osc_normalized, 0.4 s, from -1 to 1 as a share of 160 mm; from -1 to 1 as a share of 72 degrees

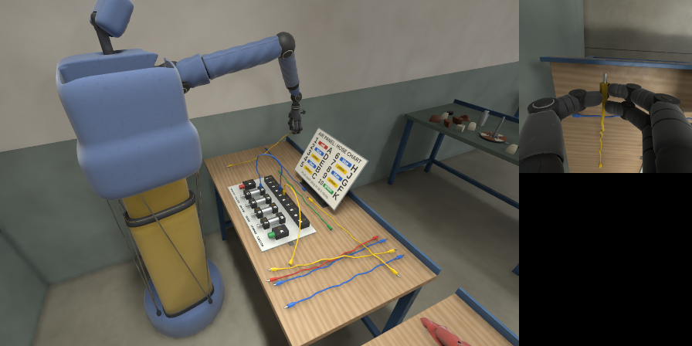R 128 -1048 1009, -1 2 -100, -98 18 1, 4, tips 0 -16 159, 15 12 160, -15 9 160. Base. Camera -1199 85 1847, 70 -43 -57, -54 -84 -2

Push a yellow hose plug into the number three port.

[-0.072, -0.407, -0.487, 0.000, 0.000, 0.000, 1.00, 0.000, 0.000, 0.000, 0.000, 0.000, 0.000, 0.000, 0.000, 0.000, 0.000, 0.000, 0.000]
